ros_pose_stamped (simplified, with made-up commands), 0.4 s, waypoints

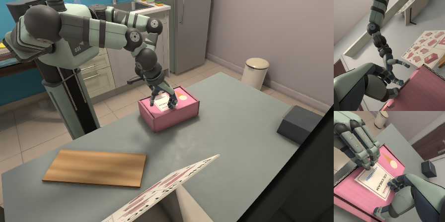R 573 -118 920, -20 -22 -96, 72 63 -29, 60, tips 12 3 104, 18 76 105, 3 75 105, -11 76 102. L 514 -44 919, 66 -56 -51, -39 33 -86, 21, tips 12 -23 104, 18 -57 105, 4 -57 105, -10 -58 102. Base. Camera 833 -638 1379, -31 69 -65, 92 39 -3
right_pose: {position: {x: 0.5728, y: -0.1180, z: 0.9195}, orientation: {x: -0.404, y: -0.903, z: 0.142, w: 0.045}}
right_gripper: {position: 0.0602}
right_thumb: {thumb_x: 0.0124, thumb_y: 0.0028, thumb_z: 0.1042}
right_index: {index_x: 0.0179, index_y: 0.0763, index_z: 0.1051}
right_middle: {middle_x: 0.0034, middle_y: 0.0751, middle_z: 0.1055}
right_ring: {ring_x: -0.0107, ring_y: 0.0765, ring_z: 0.1017}
left_pose: {position: {x: 0.5143, y: -0.0445, z: 0.9188}, orientation: {x: -0.364, y: 0.789, z: -0.449, w: 0.209}}
left_gripper: {position: 0.0211}
left_thumb: {thumb_x: 0.0119, thumb_y: -0.0234, thumb_z: 0.1041}
left_index: {index_x: 0.0176, index_y: -0.0570, index_z: 0.1051}
left_middle: {middle_x: 0.0035, middle_y: -0.0571, middle_z: 0.1049}
left_ring: {ring_x: -0.0104, ring_y: -0.0576, ring_z: 0.1024}
base: {forward: 0.0000, left: 0.0000, turn_left: 0.000}

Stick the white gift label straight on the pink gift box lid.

right_pose: {position: {x: 0.5715, y: -0.1197, z: 0.9135}, orientation: {x: -0.404, y: -0.901, z: 0.150, w: 0.049}}
right_gripper: {position: 0.0636}
right_thumb: {thumb_x: 0.0125, thumb_y: 0.0028, thumb_z: 0.1042}
right_index: {index_x: 0.0176, index_y: 0.0821, index_z: 0.1045}
right_middle: {middle_x: 0.0036, middle_y: 0.0757, middle_z: 0.1054}
right_ring: {ring_x: -0.0108, ring_y: 0.0767, ring_z: 0.1017}
left_pose: {position: {x: 0.5290, y: -0.0146, z: 0.9363}, orientation: {x: -0.422, y: 0.827, z: -0.354, w: 0.113}}
left_gripper: {position: 0.0403}
left_thumb: {thumb_x: 0.0119, thumb_y: -0.0115, thumb_z: 0.1039}
left_index: {index_x: 0.0178, index_y: -0.0629, index_z: 0.1052}
left_middle: {middle_x: 0.0034, middle_y: -0.0623, middle_z: 0.1049}
left_ring: {ring_x: -0.0104, ring_y: -0.0623, ring_z: 0.1024}
base: {forward: -0.0001, left: 0.0000, turn_left: 0.000}
